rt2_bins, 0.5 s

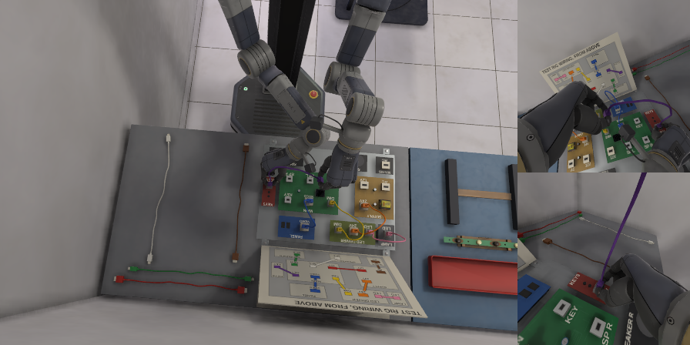R 554 -22 43, 46 -6 -89, 9 -99 11, 1, tips 18 36 123, 16 59 126, 6 45 62, -10 43 56, -22 42 51. L 581 109 266, 2 -25 -97, -100 -8 0, 2, tips 15 -35 124, 16 -60 125, 7 -45 63, -10 -43 56, -22 -42 51. Base. Camera 811 -47 1206, -24 -1 -97, -9 100 1

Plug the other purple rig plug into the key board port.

0 128 128 142 128 128 128 226 129 109 133 125 150 134 128 128 129 128 128 130 128 128 128 128 128 128 128 128 128 255 128 128 128 128 128 128 128 128 128 128 128 128 128 128 128 128 128 128
